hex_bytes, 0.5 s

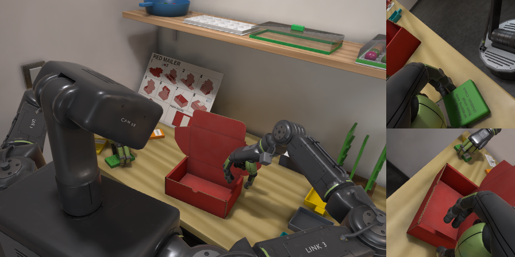R 168 585 715, 0 100 0, -84 0 54, 36, tips 15 21 125, 24 72 125, 6 73 125, -10 40 66, -22 39 60. L -239 698 958, 0 100 1, -62 -1 78, 53, tips 15 -9 124, 23 -77 125, 6 -76 125, -10 -41 58, -21 -41 52. Base. Camera 715, 3 50 87, 100 -6 0

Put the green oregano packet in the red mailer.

8008008008008008009E38008008008008008008008008008008008008008008007FB8076768008008009B48008008008008008008008008008027F57F0800800800800800800
